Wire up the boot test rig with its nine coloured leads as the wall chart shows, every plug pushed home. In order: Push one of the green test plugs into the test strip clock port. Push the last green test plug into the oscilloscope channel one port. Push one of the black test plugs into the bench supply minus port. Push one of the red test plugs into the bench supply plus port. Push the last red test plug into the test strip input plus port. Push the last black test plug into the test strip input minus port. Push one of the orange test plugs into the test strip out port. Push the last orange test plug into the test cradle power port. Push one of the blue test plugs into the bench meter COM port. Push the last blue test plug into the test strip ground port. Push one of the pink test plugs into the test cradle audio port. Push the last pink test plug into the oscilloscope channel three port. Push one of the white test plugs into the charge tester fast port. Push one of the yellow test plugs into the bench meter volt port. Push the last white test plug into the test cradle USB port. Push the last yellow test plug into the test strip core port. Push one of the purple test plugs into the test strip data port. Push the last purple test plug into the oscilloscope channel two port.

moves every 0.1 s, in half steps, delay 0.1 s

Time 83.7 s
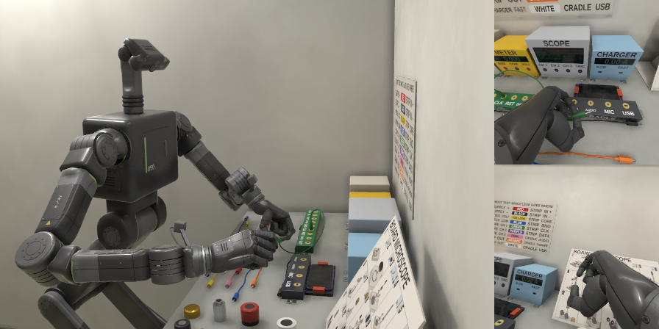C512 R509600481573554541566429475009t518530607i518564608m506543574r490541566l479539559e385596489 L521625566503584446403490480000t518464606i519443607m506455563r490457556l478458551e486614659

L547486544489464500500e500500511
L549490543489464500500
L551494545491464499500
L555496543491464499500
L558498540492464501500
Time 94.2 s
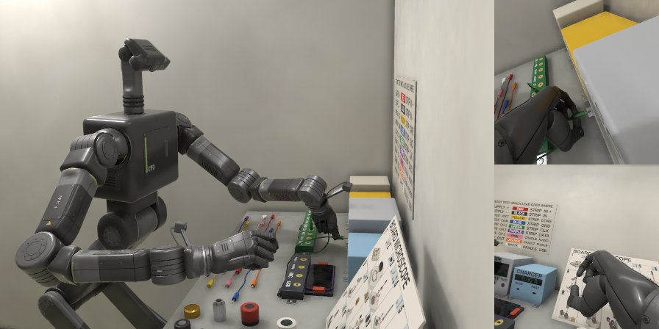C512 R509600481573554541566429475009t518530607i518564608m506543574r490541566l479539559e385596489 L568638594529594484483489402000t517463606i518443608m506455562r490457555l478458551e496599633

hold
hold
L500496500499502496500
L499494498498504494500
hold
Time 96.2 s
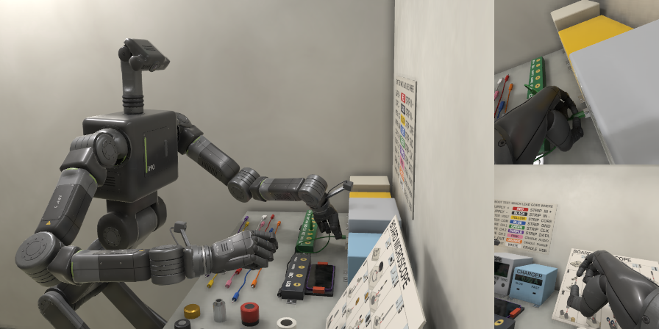C512 R509600481573554541566429475009t518530607i518564608m506543574r490541566l479539559e385596489 L571637593531594483481489402000t517463606i518443609m506455562r490457555l478458551e496598633

L503498501
L509498501i502509495
L512496498t502491496i502510495
L514496497t503489495i502511493
L514496497t503488494i502513492
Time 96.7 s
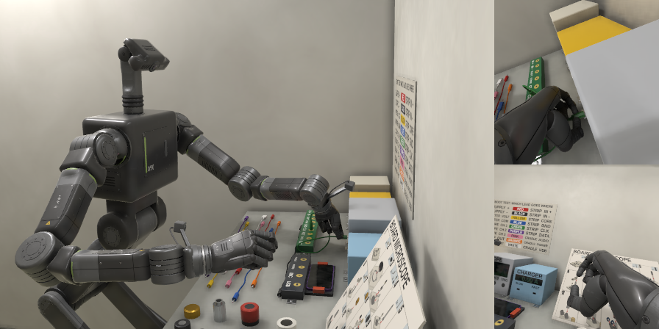C512 R509600481573554541566429475009t518530607i518564608m506543574r490541566l479539559e385596489 L572637593531594483481489402000t517463606i519443609m506455562r490457555l478458551e497597632

L516494496t503486493i502515491
L516496496t504485492i503516490
L516496496t505484491i503518488
L514496497
L515496499
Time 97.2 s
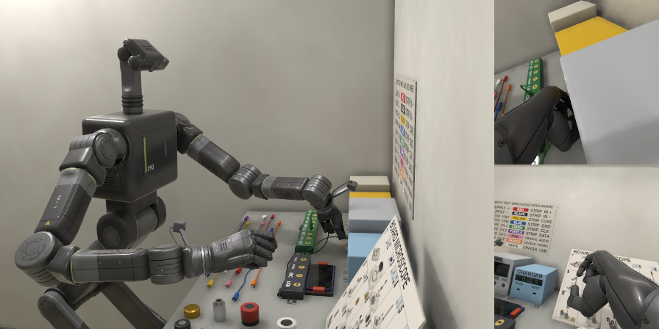C512 R509599481574554541566429475009t518530607i518564608m506543574r490541566l479539559e385596489 L574637592531594483481489402000t515463606i518442609m506455562r490457555l478458551e498595630

L510496498
hold
hold
L503496501
L497498503t505488493i503514491
Lt501496498i501505497
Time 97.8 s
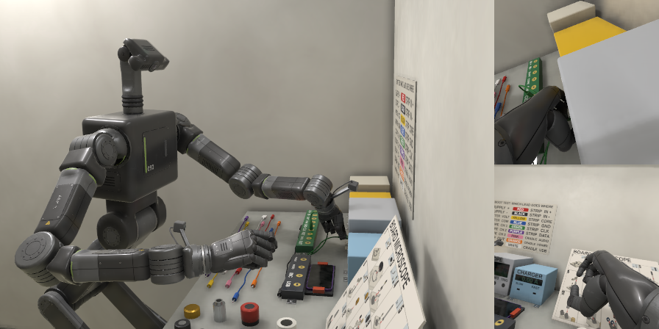C512 R509600481574554541566429475009t518530607i518564608m506543574r490541566l479539559e385596489 L574637592531594483481489402000t515463606i518443609m506455562r490457555l478458551e498594630

Lt499500500i500499500
Lt499501500i500498500
Lt500502500i500498500
Lt500503500i500498500
Lt500506500i499494500m500500502r500501502l500501501
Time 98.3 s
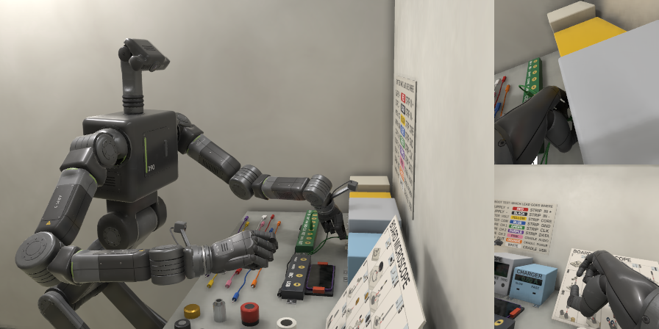C512 R509600481573554541566429475009t518530607i518564608m506543574r490541566l479539559e385596489 L574637592531593483481489402002t515465606i518440609m506455562r490457555l478458551e498595631

Lt501506500i499495499m500501506
Lt502503501m500502507r500501505l500501504
Li500500499m500501507r500501504l501501504
Lm500500506r500501507l501501506
Lt501500500
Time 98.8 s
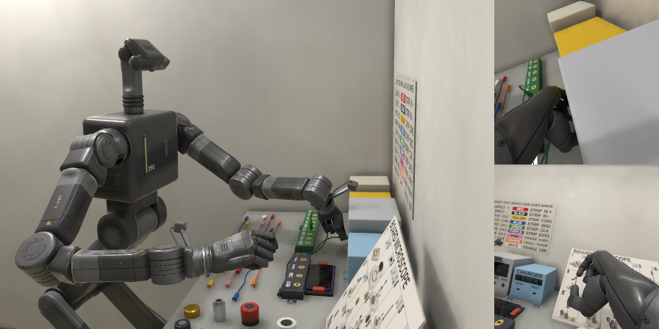C512 R509600481573554541566429475009t518530607i518564608m506543574r490541566l479539559e384596489 L574637592531594483481489402009t517470607i517435608m506457571r490459560l478460555e498595631

Lr500501504l500500503
Lm500500501r500500502l500500502
hold
L499496503499502498500
L499490503496506495500
L500484504492508490500
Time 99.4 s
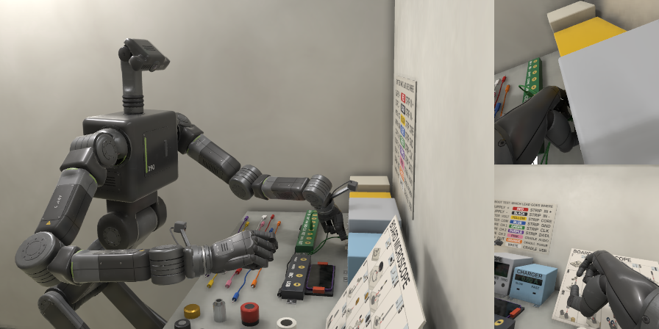C512 R509600481573554541566429475009t518530607i518564608m506543574r490541566l479539559e384596489 L574637592531593483481489403009t518470607i518436608m507457574r490460566l479461559e498595631

L498476507488512485500
L498470507485516482500
L494464507483516479500e490532557
L488456507484514474500
L479446508485512472500
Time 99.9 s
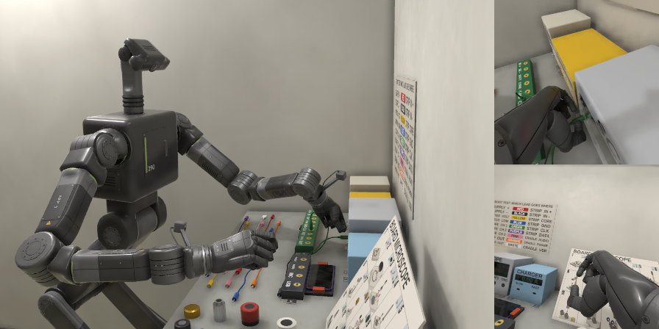C512 R509600481573554541566429475009t518530607i518564608m506543574r490541566l479539559e384596489 L574630593541586469467482407009t518470607i518436608m507457574r490460566l479461559e495603642

L474438510487510471500
L471428509487510471500
L471422509487512473500e493510543
L478424509491512476500
L484432508493510481500
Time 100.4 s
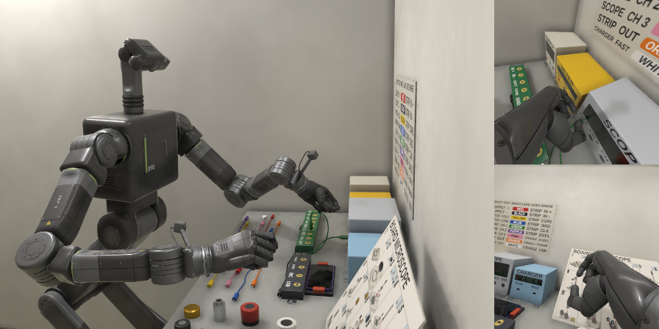C512 R509600481573554541566429475009t518530607i518564608m506543574r490541566l479539559e385597489 L568612594557567453452481414009t518470607i518436608m507457574r490460566l479461559e491609655

L489446504495508487500
L491460504496506491500
L495476504498504494500
hold
hold
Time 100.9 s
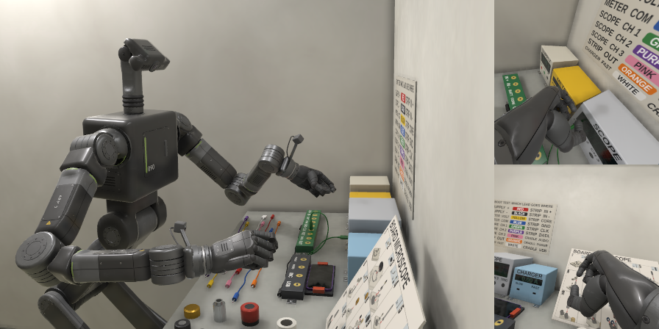C512 R509600481573554541566429475009t518530607i518564608m506543574r490541566l479539559e385597489 L565599595561558447445484418009t518470607i518436608m507457574r490460566l479461559e492609659

hold
hold
B500499501
B501491507
B503479516
B505469523
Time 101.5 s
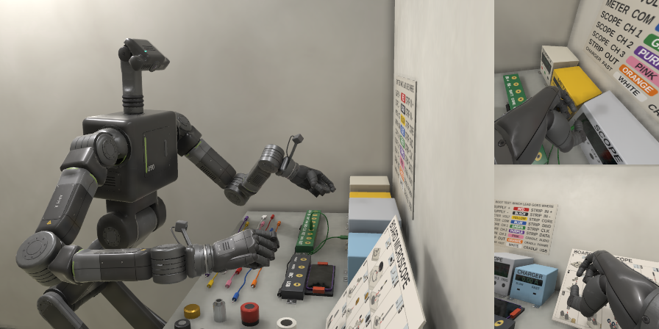C512 R510599481573555541567429476009t518530607i518564608m506543574r490541566l479539559e385597487 L565599596562558447446483418009t518470607i518436608m507457574r490460566l479461559e491609659

B505470523
B504480515
hold
hold
hold
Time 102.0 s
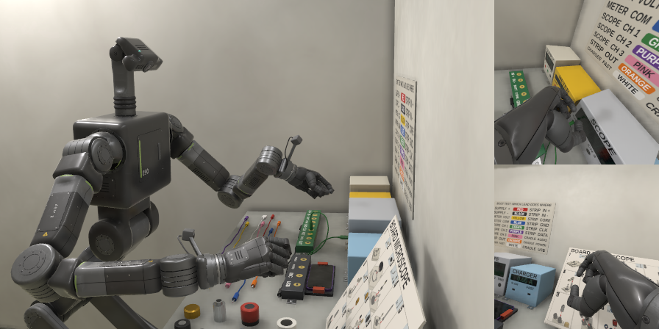C512 R515600475570554546568429479009t518530607i518564608m506543574r490541566l479539559e391596474 L563599592565558451450484415009t518470607i518436608m507457574r490460566l479461559e486609652

hold
L497496490
hold
hold
hold
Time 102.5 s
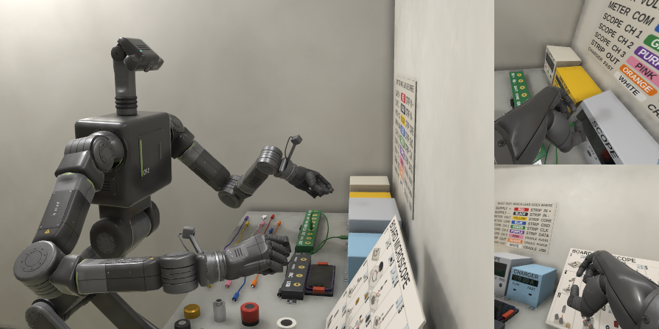C512 R515600475571554546568429479009t518530607i518564608m506543574r490541566l479539559e390597475 L563599592565558451450484415009t518470607i518436608m507457574r490460566l479461559e486609652

hold
hold
L484502490502508501500t499506501i499495500
L470508476507518502500t499511500i499489500
L458512467509526503500t498514502i498485503
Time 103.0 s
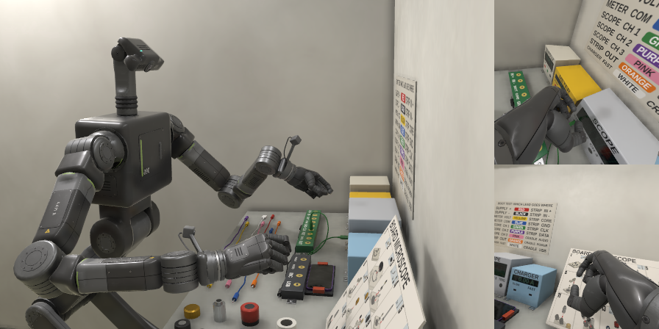C512 R515600476571554546568429479009t518530607i518564608m506543574r490541566l479539559e390597475 L561600591562560449447485417013t517473607i517433608m507457574r490460566l479461559e486609652

L452512460512530505500t497515509i498483511
L447514456512532505500t498515515i499484517e497502505
L443518451514534504500t502518515i500483513
L444518452514536506500t502520508i500485505
L441516451514536506500t501516502i500489500
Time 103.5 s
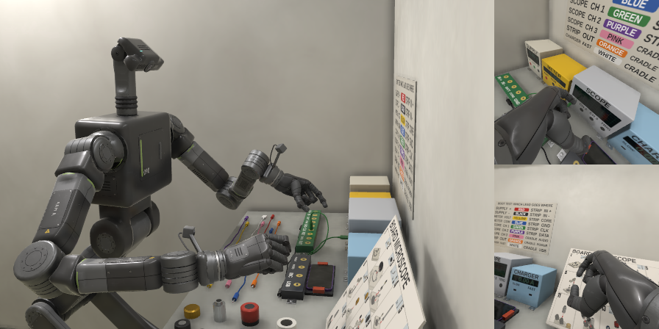C512 R515600476571554546568429479009t518530607i518564608m506543574r490541566l479539559e390597475 L547605578544568442426491434053t516498624i515405625m507457574r490460566l479461559e484610654

L441516451512536507500t498509499i500492498
L442518449512538507500t498505499e504496493
L442516449514536504500e507494489
L443516451514536504500e505496484
L442516449512536507500e504496480
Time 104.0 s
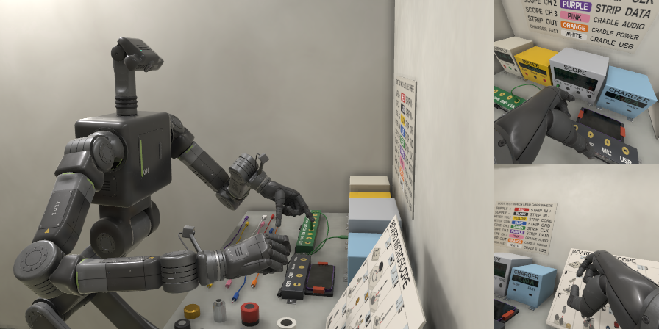C512 R515600476571554545568429479009t518530607i518564608m506543574r490541566l479539559e390596475 L531610564520578440408494461070t515512623i515397625m507457574r490460566l479461559e484610651

L445516450512534507500e506494477
L442516449514536506500e506494473
L442518449514536504500e505496469
L444516448512536505500e507494467
L444518448512536507500
